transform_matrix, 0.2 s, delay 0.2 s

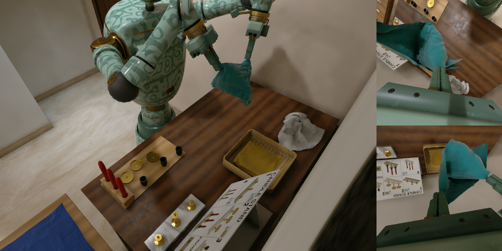R 502 -89 471, 55 20 -81, -23 97 8, 2. L 514 88 437, 6 -31 -95, -35 88 -31, 1. Base. Camera 897 -651 897, -48 50 -72, 74 67 -2
right matrix: -0.802 -0.232 0.551 0.502 -0.146 0.970 0.196 -0.089 -0.580 0.076 -0.811 0.471; gripper: 0.002
left matrix: -0.933 -0.354 0.058 0.514 -0.354 0.883 -0.309 0.088 0.058 -0.309 -0.949 0.437; gripper: 0.001
base: 0.000 0.000 0.000

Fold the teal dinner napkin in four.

right matrix: -0.856 -0.051 0.514 0.500 0.005 0.994 0.107 -0.092 -0.517 0.094 -0.851 0.499; gripper: 0.000
left matrix: -0.956 -0.277 0.097 0.512 -0.293 0.908 -0.299 0.089 -0.005 -0.314 -0.949 0.438; gripper: 0.022
